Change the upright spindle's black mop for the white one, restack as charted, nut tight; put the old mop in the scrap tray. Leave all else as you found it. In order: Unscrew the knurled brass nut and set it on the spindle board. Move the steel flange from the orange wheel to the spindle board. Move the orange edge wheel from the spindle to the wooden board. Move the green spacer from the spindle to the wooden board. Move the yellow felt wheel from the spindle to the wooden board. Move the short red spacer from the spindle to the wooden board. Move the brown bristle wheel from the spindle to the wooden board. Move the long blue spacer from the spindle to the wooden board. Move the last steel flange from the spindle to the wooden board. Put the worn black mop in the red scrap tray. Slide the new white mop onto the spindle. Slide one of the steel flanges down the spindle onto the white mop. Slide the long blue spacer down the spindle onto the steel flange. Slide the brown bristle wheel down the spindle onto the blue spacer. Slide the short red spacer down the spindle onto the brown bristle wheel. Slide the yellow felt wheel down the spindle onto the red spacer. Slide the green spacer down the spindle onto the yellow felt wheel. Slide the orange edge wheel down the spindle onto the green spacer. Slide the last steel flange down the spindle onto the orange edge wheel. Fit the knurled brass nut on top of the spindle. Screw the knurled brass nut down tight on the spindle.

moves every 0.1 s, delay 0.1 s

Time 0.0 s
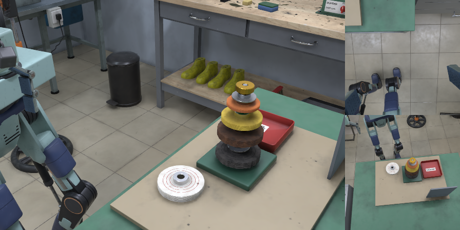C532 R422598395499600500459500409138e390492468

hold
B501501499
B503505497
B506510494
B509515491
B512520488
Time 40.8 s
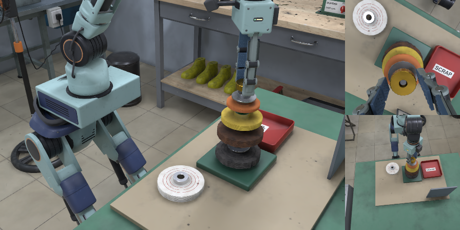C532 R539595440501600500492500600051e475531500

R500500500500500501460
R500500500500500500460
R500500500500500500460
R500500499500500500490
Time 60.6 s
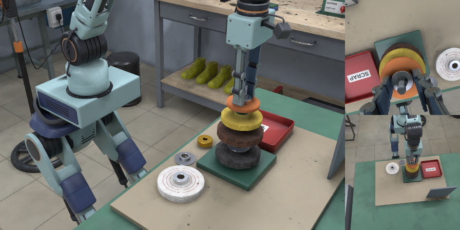C532 R540603440500600500437500422035e469531492

hold
hold
hold
hold
R500494500
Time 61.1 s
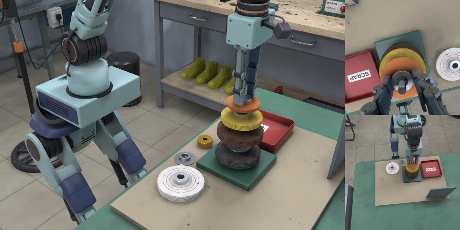C532 R540603440500600500437500422035e469531492

R499486500
R499474500
R499465499
R498461497
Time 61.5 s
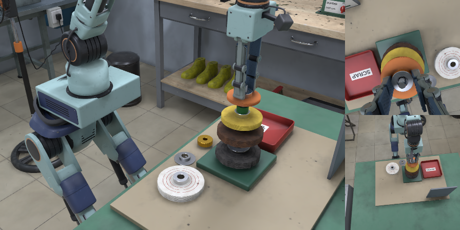C532 R540597440500600500437500422035e469530492

R497465493
R494480484
R491497474
R488513466
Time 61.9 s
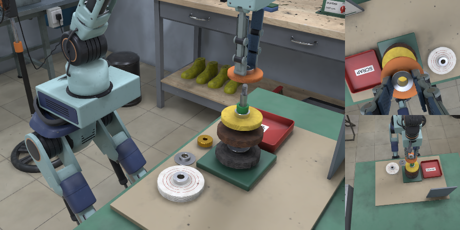C532 R538582436500600500437500422035e471533489

R486523461
R486531463
R487538467
R490543474
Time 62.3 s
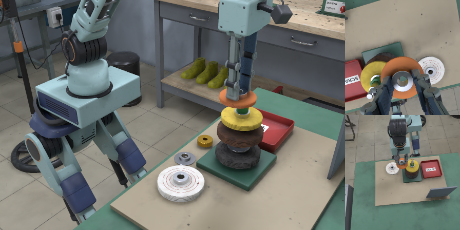C532 R532591421500600501437501422035e471537481

R492547479
R495549485
R496550489
R497551493
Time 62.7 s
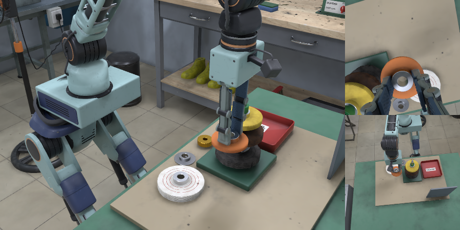C532 R529612411500600500437500422035e470540476

R498550496
R500548498
R500544499
R500534500
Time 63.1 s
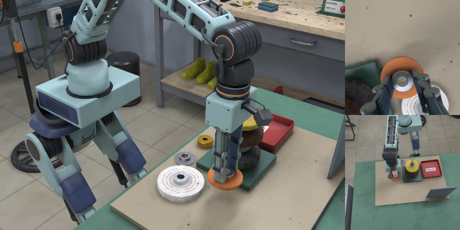C532 R528634409500600500437500422035e472543473

R500523500
R500514500
R500509500
hold
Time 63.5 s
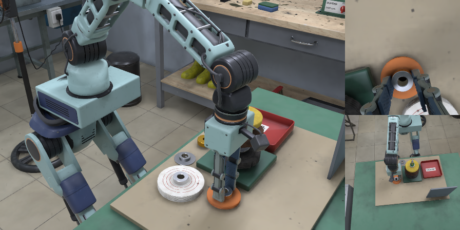C532 R528646409500600500437500422035e473546471

R500502500
hold
hold
R500500500
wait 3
R500500500500500500515
hold
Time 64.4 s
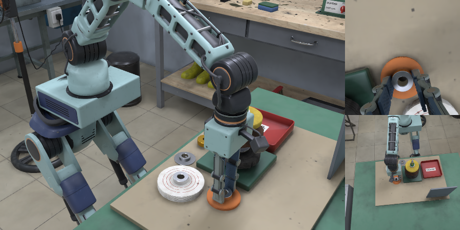C532 R528646409500600500437500422035e473546471

hold
hold
R500498500
R500493500
